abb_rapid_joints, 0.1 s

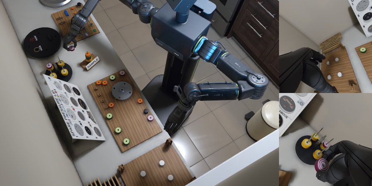R joints 76 101 -89 110 64 -46 42, 421 -523 161, 0 0 -100, 94 -35 0, 29, tips 13 19 104, 20 61 105, 6 60 105, -8 36 47, -18 35 43. L joints 138 70 -126 123 79 -67 54, 482 278 316, 0 0 -100, -100 0 0, 81, tips 13 10 103, 18 -89 104, 3 -90 105, -11 -90 102, -24 -88 86. Torso joints 737. Base. Camera 969 443 1515, -37 -28 -88, -63 77 2
T_ROB_R: MoveAbsJ [75.7,101.3,-89.1,110.2,63.6,-46.0,42.1], vmax, fine, tool0;
T_ROB_R: g_MoveTo 29.0;
T_ROB_R: Set_thumb [12.6,18.8,104.2];
T_ROB_R: Set_index [19.6,60.5,105.3];
T_ROB_R: Set_middle [5.5,60.2,105.3];
T_ROB_R: Set_ring [-8.4,35.6,46.9];
T_ROB_R: Set_little [-18.2,34.7,42.6];
T_ROB_L: MoveAbsJ [137.9,69.5,-125.5,122.7,79.0,-66.8,54.2], vmax, fine, tool0;
T_ROB_L: g_MoveTo 80.6;
T_ROB_L: Set_thumb [12.6,10.3,103.3];
T_ROB_L: Set_index [17.7,-89.1,104.2];
T_ROB_L: Set_middle [3.3,-89.6,105.2];
T_ROB_L: Set_ring [-10.5,-90.1,102.1];
T_ROB_L: Set_little [-23.7,-87.9,85.7];
Set_torso [737.2];
Set_base [0.0,0.0,0.0];

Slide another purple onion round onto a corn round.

T_ROB_R: MoveAbsJ [76.0,92.5,-87.2,97.7,67.9,-46.4,36.2], vmax, fine, tool0;
T_ROB_R: g_MoveTo 13.5;
T_ROB_R: Set_thumb [12.8,26.9,102.5];
T_ROB_R: Set_index [19.1,56.6,104.5];
T_ROB_R: Set_middle [5.5,56.1,104.1];
T_ROB_R: Set_ring [-8.9,35.1,47.4];
T_ROB_R: Set_little [-17.8,34.7,42.6];
Set_base [0.1,0.1,0.0];
